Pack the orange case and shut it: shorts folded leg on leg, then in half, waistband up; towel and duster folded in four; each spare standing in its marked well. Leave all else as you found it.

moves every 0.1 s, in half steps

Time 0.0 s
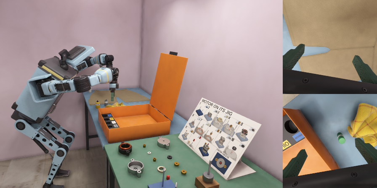C515 R449619635500600500494500600110e407575571 L425608757500600500494500600110e363569799

hold
R499496495
R496488484499502497500
R492478470500504493500
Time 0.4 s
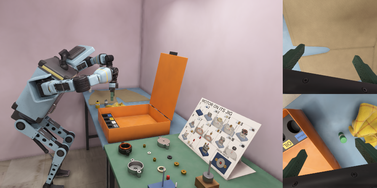C515 R449617633502600500495500600110e406575570 L425608757500600500494500600110e363569799

R489470455500506491500
R484464443501508489500
R482462435500510488500
R482460427498510487500
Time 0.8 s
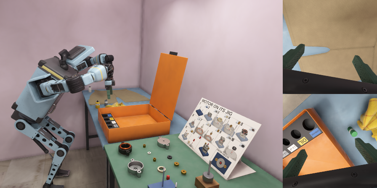C515 R446609620510599500502500600110e400573558 L425608757500600500494500600110e363569799

R483462426498510487500e454486444
R483464426500512488500e451490444
R481468425499516490500e450496446
R480472422497518489500e450498451
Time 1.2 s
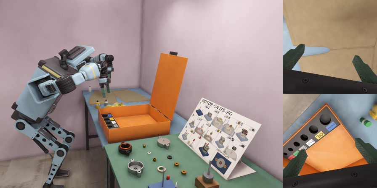C515 R442602603519598498512500599110e389571546 L425607757500600500494500600110e363569799

R481472420496520491500
R481472420496520491500
R481474420496520491500
R481476420496520491500
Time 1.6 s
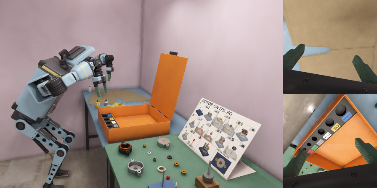C515 R438596586526596492527501596110e379572537 L425608757500600500494500600110e363569799

R482476418496520491500
R480478417496522491500
R480478415496522491500
R480480415496520491500e450508474
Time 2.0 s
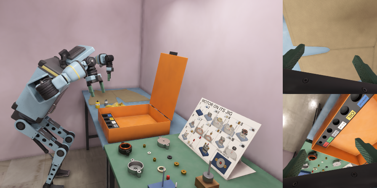C515 R434591568531594485541501591110e369575530 L425608757500600500494500600110e363569799

R481482416496520491500
R483486421496518491500
R483490428495516493500
R487492442496514495500
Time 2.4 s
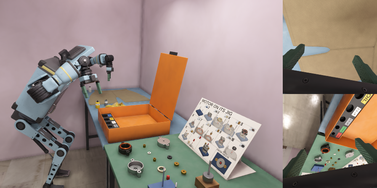C515 R430588551534591478553500585110e359579525 L425608757500600500494500600110e363569799

R492496458498510496500
R496498475499506497500
hold
hold
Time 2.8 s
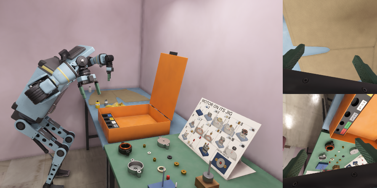C515 R429588547535591477556500583110e356580524 L425608757500600500494500600110e363569799

hold
hold
R500504512 L510502494499502497500
R504508525499496502492 L523506488500504496492
R508514542501492503500 L540510482500506493500
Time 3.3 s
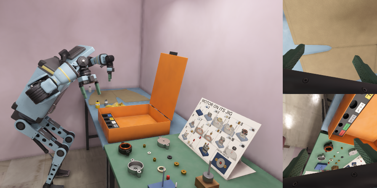C515 R429588549535591477555500583105e357580524 L427608756501600500496501600110e364569798

R512520555502490504490 L553512475499506490485
R513522570503488506500 L563514469498508487500
R514524577502486508493 L571516464499510486492
R516526581503486506500 L575518465499512486500e541498468
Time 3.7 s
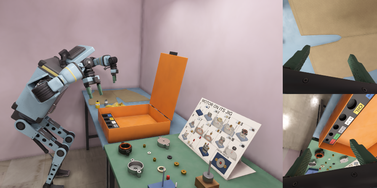C515 R432594566532593482546501589088e364578527 L442612749511599498503502600087e372569793

R516526581503486506492 L575518465499512486493e540496465
R514526580503486506500 L574518464497510485500
R513526581503484506493 L575516462497510485493
R514526580503484506500e545488530 L574516464498510483500
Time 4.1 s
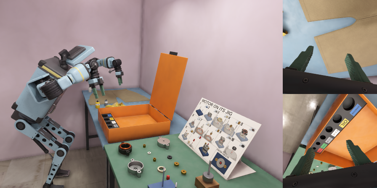C515 R435600583529595487536502593073e374576532 L458615741521598495511502599073e381570785

R516526581503486506493e544486532 L575516462498510483492
R514526580503486506500e547486538 L576518463499512486500
R514526580503486506492 L575518465499512486493
R514526580505486507500 L574516464498510483500
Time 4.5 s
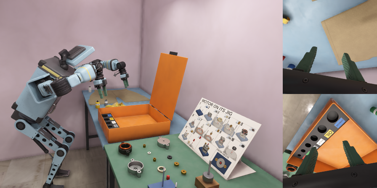C515 R439605600525596492527501596058e384573541 L475619733531595492519502598058e390573776

R514526580503486506495 L574516464498510483495
R514522572503486506500 L567512467499510486500
R511520562501488505497 L557512473500508488497e527510458
R508514546502492504500 L544508479499506490500e519506467
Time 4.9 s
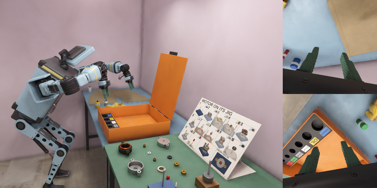C515 R441610615521598495517501598050e394573550 L488622727539592489526500597050e397576766

R505510531502494501500 L530506485500504493500
R503504515 L514502492
Re501494503 L505498496
hold
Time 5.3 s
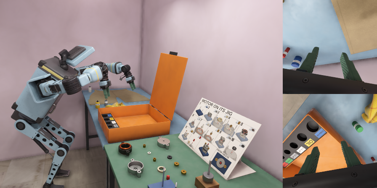C515 R442611618521598496515500599050e396574553 L491622725541591489527500596050e399577763

hold
R500502500
hold
B501500503
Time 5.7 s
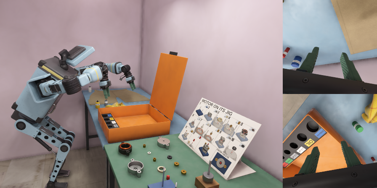C515 R442611618521598496515500599050e396573553 L491623725541591489527500596050e399577763

B506498511
B512496523
B518494536
B524493548
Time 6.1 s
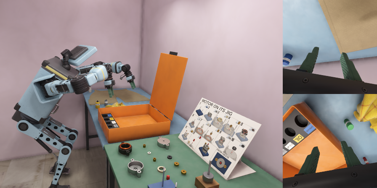C515 R451611628521598498507500600050e408573557 L491622738541591492519500598050e397577767

B529492557
B534491565
B537490571
B538490574
